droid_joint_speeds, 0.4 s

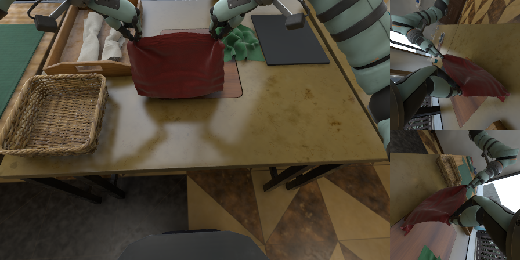R joints 77 44 -29 92 110 -96 -14, 606 -89 204, 35 1 -94, 0 100 1, 0, tips 13 42 104, 13 52 105, 5 37 54. L joints 84 57 -45 92 118 -81 -22, 606 116 204, 34 1 -94, -1 100 1, 0, tips 12 -38 105, 14 -49 106, 5 -38 53. Torso joints 144. Base. Head -3 46. Camera 206 -4 484, 48 -4 -88, -5 -100 1

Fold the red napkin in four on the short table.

[-0.18, 0.06, -0.01, 0.27, -0.04, 0.07, 0.10, 1.00, 0.000, 0.000, 0.000, 0.000, 0.000, 0.000, 0.000, 0.000, 0.000, -0.15, 0.10, -0.02, 0.28, -0.09, 0.13, 0.08, 1.00, 0.000, 0.000, 0.000, 0.000, 0.000, 0.000, 0.000, 0.000, 0.000, -0.001, 0.000, 0.000, 0.000, 0.00, 0.00]
